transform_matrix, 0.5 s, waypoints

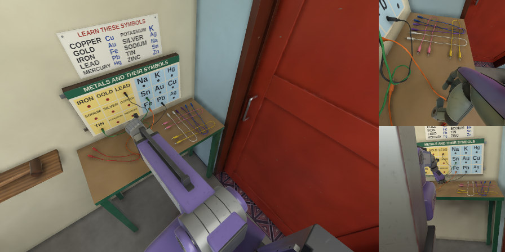R 619 -112 67, 52 20 -83, -43 -78 -46, 8, tips 18 29 104, 18 66 105, 7 36 86, -9 32 79, -18 32 70. Base. Camera 13 116 855, 48 -46 -74, -69 -72 0
matrix: 0.736 -0.433 0.521 0.619 -0.598 -0.776 0.200 -0.112 0.318 -0.459 -0.830 0.067; gripper: 0.008; thumb: 0.018 0.029 0.104; index: 0.018 0.066 0.105; middle: 0.007 0.036 0.086; ring: -0.009 0.032 0.079; little: -0.018 0.032 0.070
base: 0.000 0.000 0.000

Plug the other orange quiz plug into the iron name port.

matrix: 0.762 -0.495 0.418 0.666 -0.490 -0.862 -0.129 -0.040 0.424 -0.107 -0.899 0.034; thumb: 0.018 0.028 0.104; index: 0.017 0.066 0.105; middle: 0.006 0.036 0.086; ring: -0.009 0.031 0.078; little: -0.017 0.032 0.071
